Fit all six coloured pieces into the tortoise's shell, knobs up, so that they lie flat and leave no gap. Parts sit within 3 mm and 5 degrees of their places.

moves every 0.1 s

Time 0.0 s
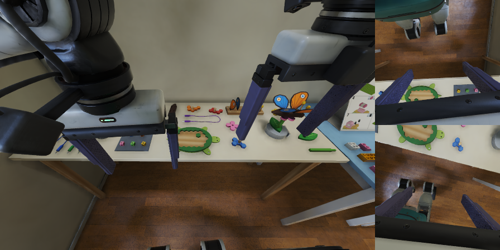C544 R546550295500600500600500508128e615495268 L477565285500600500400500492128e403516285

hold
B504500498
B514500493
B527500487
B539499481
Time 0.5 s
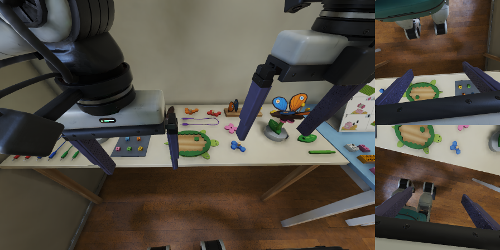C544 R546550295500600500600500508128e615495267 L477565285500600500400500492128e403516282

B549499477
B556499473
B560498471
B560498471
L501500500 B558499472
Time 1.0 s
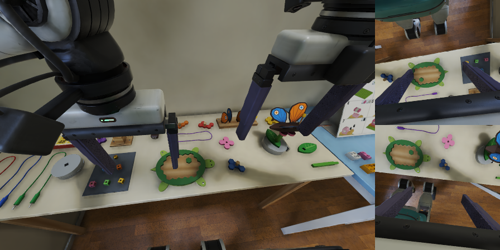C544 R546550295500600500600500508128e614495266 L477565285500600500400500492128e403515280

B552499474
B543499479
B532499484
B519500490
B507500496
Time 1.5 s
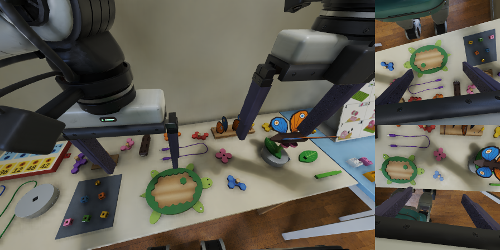C544 R546550295500600500600500508128e615495268 L477565284500600499400500492128e403515284

hold
hold
hold
hold
hold
R501500500 L500501501500500500460
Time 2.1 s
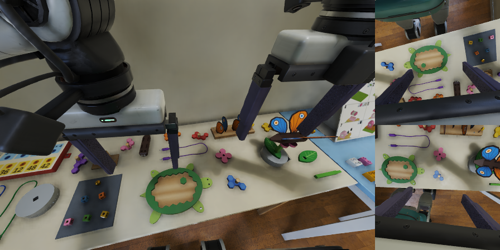C544 R546550295500600500600500508128e615495268 L477565285500600500400500492128e403515285

R507500500 L500504505500500500460e499496498
R516500500 L501508512500499500460e498494497
R529500501 L502514523500495500460e500501500
R537500502 L503522534500492500460e503510505
R532500501 L503528544500489500460
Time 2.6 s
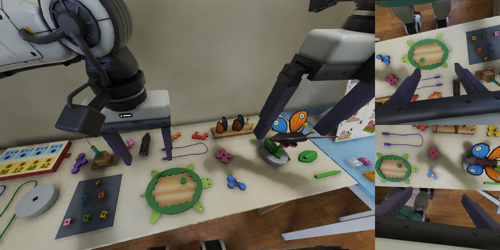C544 R557550296499600500600501508128e622502263 L477572294500600499401500485088e404516285

R521500501 L503532550501485500460
R510500500 L503534552501484500469
L504535552501484500500
L504535552501484500500
L504534553501485500500
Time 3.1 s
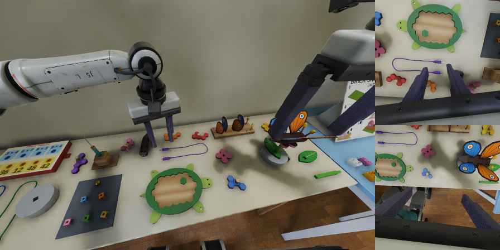C544 R563550296500600500600500508128e626505260 L479589320500600499409499460048e411527291

L504534553501485500500
L504534552502485500500
L503531546502487500500
L503526537501490500500
L503520523
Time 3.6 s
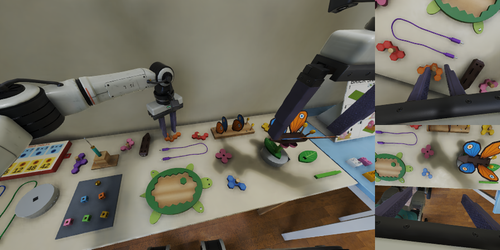C544 R563550296500600500600500508128e626505261 L481608348499600499423499436036e427536297

L502515511502498499500
L501508504
hold
hold
hold
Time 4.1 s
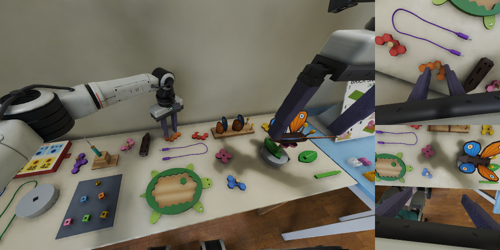C544 R563550296500600500600500508128e626505261 L481612351500600500425500434036e429539297

hold
L500504500
L499510500
L499514500
L500515500
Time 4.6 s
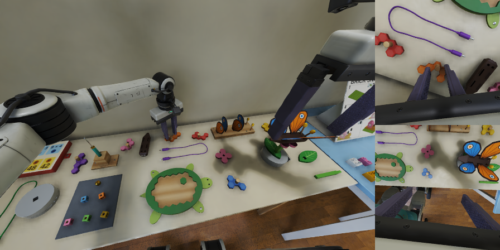C544 R563550296500600500600500508128e626505261 L481616351500600500425500434036e429541297

L501514500
L500512500
L500508500
L500504500
L500502500
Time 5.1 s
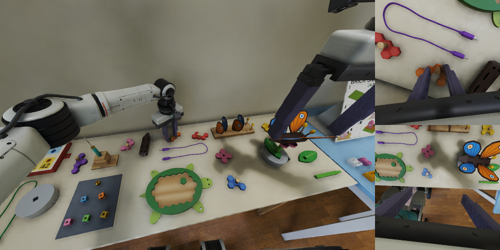C544 R563550296500600500600500508128e626505261 L481621351500600500424500434036e430543297

hold
L500500500500500500464
hold
L500500500
hold
hold
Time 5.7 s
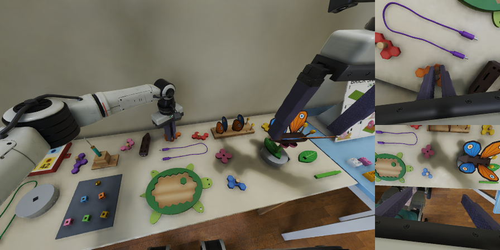C544 R563550296500600500600500508128e626505261 L481621351500600500424500434013e430544297

hold
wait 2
L500494500
L500487499500499500500
L501479497500492500500
L503474493500483500500
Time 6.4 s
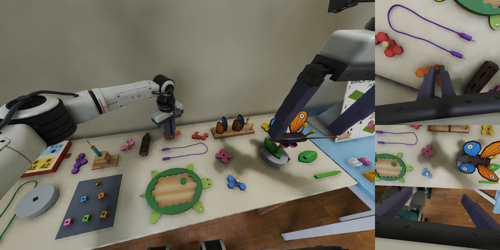C544 R563550296500600500600500508128e626505261 L481618351500600500426500433013e428541297

L505476487499474500500
Re500500500 L507481482499468500500e493486499
L508487479500465500500
L509491477500464500500
L509494476499464500500
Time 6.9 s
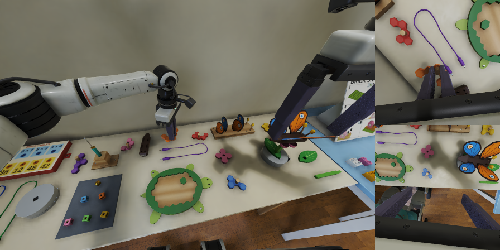C544 R563550296500600500600500508128e626505261 L484607342500600501473501404013e424534296

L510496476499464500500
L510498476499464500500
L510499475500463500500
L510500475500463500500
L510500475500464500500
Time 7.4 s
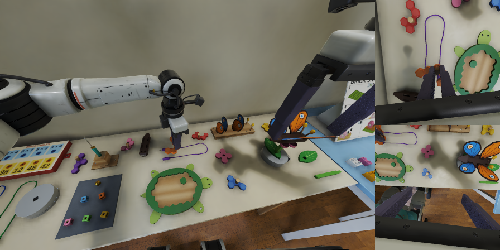C544 R563550296500600500600500508128e626505261 L490606327500600500547500412013e422533296

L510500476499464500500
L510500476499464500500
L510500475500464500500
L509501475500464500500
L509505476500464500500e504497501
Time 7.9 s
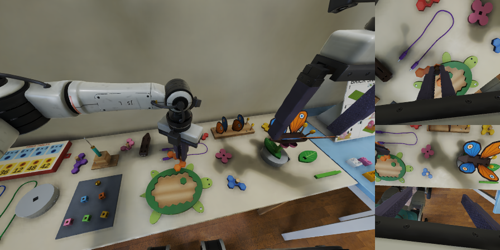C544 R563550296500600500600500508128e626505261 L496606313500600500592500461013e423532296

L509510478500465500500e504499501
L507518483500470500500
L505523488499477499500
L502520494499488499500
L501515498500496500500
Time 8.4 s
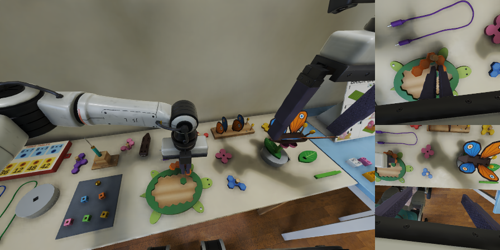C544 R563550296500600500600500508128e626505261 L499615305500600500600500508000e425535296

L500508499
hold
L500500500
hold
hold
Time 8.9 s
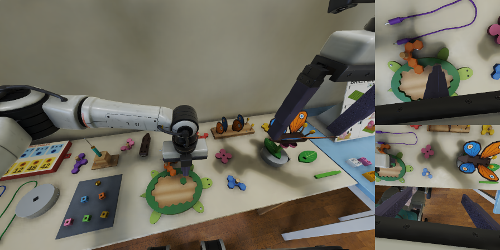C544 R563550296500600500600500508128e626505261 L499617305500600500600500509000e426536296

hold
L500495500500500500532
L499489500499501499500
L492483504492504496500
L483481508485508493500
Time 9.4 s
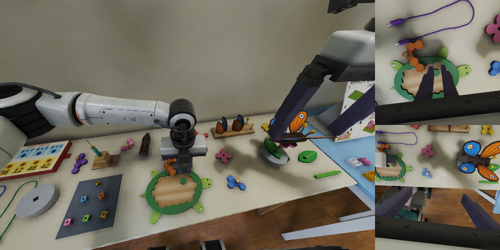C544 R563550296500600500600500508128e625505261 L498613305502600495600498506030e423535296

L472487516481513491500
L463494521481517492500
L464500521488517496500
L470504519496514499500
L482508512500508500500
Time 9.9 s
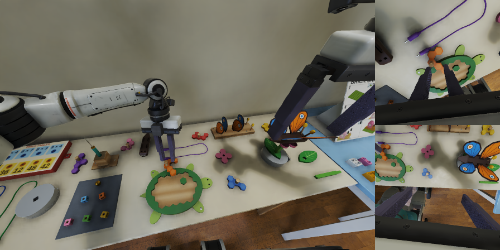C544 R563550296500600500600500508128e626505260 L482609314508594468598486484032e415540293

L492510505501503500500
L498507501
L500502500501501501500
L500500500
hold
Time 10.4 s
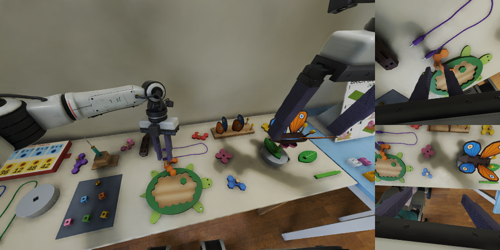C544 R563550296500600500600500508128e626505261 L479612317506595469597487478032e415541293

L500501500500499500500
L500503499501498499500
L501506498502498499500
L502509497
L501511496
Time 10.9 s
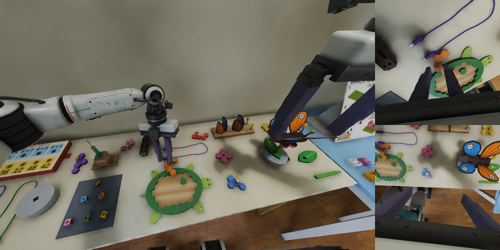C544 R563550296500600500600500508128e626505261 L479614316507595471597486480032e413542292

L501511496
L501508497
L500505498
L500503499
hold
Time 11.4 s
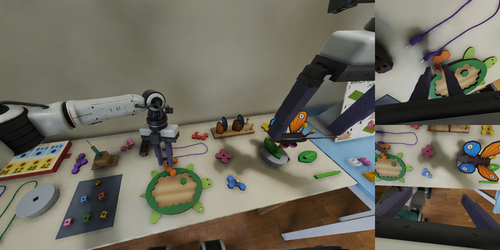C544 R563550296500600500600500508128e626505261 L479619315507595471597486480032e413544292

hold
L500500500500499500468
hold
hold
hold
